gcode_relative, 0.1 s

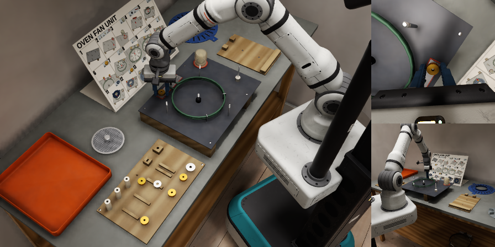R 495 385 85, 0 0 -100, 53 85 0, 31. Base. Camera -401 826 1170, 52 -32 -79, -52 -85 0

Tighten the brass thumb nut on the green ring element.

G91 G1 X0.0 Y0.0 Z0.0 A0.0 B0.0 C12.1 S31.2
